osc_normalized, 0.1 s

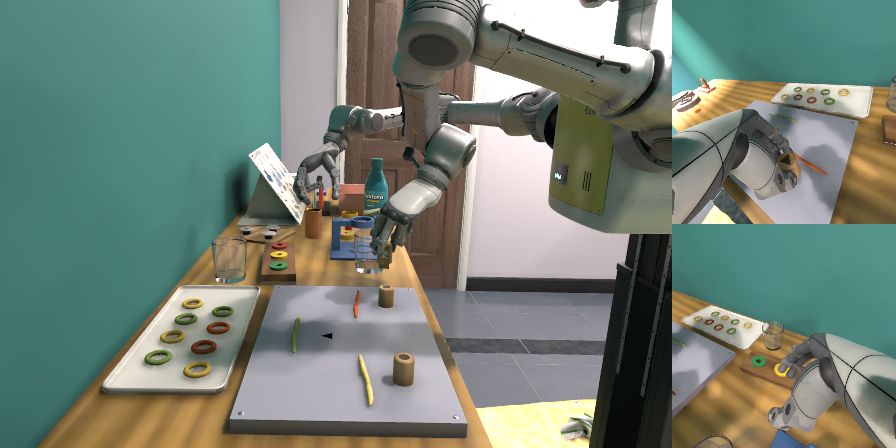R 622 -288 173, -19 46 -87, 98 13 -14, 53, tips 13 16 134, 26 85 135, 7 85 135, -11 43 71. L 492 18 132, 22 -20 -96, -64 -77 1, 22, tips 15 -31 134, 26 -69 135, 6 -68 135, -11 -47 60. Camera 617 952 417, -3 -97 -25, -100 2 2

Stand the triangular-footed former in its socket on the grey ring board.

[0.000, 0.000, 0.000, 0.000, 0.000, 0.000, -0.03, 0.000, 0.000, 0.000, 0.000, 0.000, 0.000, 0.000, 0.000, 0.000, 0.000, 0.000, 0.000, 0.063, 0.134, -0.025, -0.001, 0.002, -0.034, 0.87, 0.000, 0.000, 0.000, 0.000, 0.000, 0.000, 0.000, 0.000, 0.000, 0.000, 0.000, 0.000]
